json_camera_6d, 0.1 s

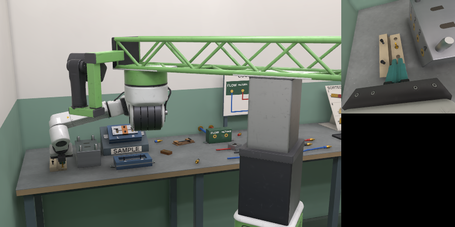R -503 218 1734, -19 54 82, 96 -7 27, 4. Base. Camera 1455, -1 -98 -22
{"arm": {"position": [-0.503, 0.218, 1.734], "rotation": [-0.208, -0.836, 0.508, 0.959, -0.072, 0.273], "gripper": 0.004}, "base": [0.000, 0.000, 0.000]}

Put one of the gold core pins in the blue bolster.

{"arm": {"position": [-0.503, 0.214, 1.733], "rotation": [-0.208, -0.836, 0.508, 0.959, -0.072, 0.273], "gripper": 0.000}, "base": [0.000, 0.000, 0.000]}
